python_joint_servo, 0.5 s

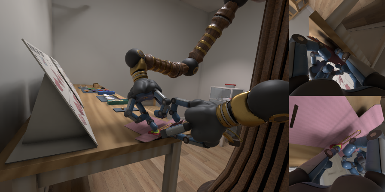R joints 40 25 -62 83 53 -91 -82, 618 -67 33, -13 51 -85, -22 82 53, 11, tips 0 4 177, 35 0 132, 0 35 132, -34 0 132. L joints 64 43 -120 94 87 -27 -60, 566 -26 25, 22 -81 -54, -14 53 -84, 17, tips 0 3 180, 34 0 132, 0 -34 133, -34 0 132. Torso joints 496. Camera 841 352 211, -39 -91 -15, -92 38 7
right.servo_j([0.706, 0.434, -1.083, 1.455, 0.931, -1.585, -1.434])
right.gripper.move(0.011)
right.move_thumb(0.000, 0.004, 0.177)
right.move_index(0.035, 0.000, 0.132)
right.move_middle(0.000, 0.035, 0.132)
right.move_ring(-0.034, 0.000, 0.132)
left.servo_j([1.119, 0.748, -2.088, 1.633, 1.519, -0.470, -1.041])
left.gripper.move(0.017)
left.move_thumb(0.000, 0.003, 0.180)
left.move_index(0.034, 0.000, 0.132)
left.move_middle(0.000, -0.034, 0.133)
left.move_ring(-0.034, 0.000, 0.132)
torso.move(0.496)

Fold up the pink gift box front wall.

right.servo_j([0.707, 0.433, -1.084, 1.452, 0.930, -1.585, -1.436])
right.gripper.move(0.022)
right.move_thumb(0.000, -0.008, 0.183)
left.servo_j([1.117, 0.749, -2.086, 1.637, 1.522, -0.465, -1.040])
left.gripper.move(0.001)
left.move_thumb(0.000, -0.004, 0.176)
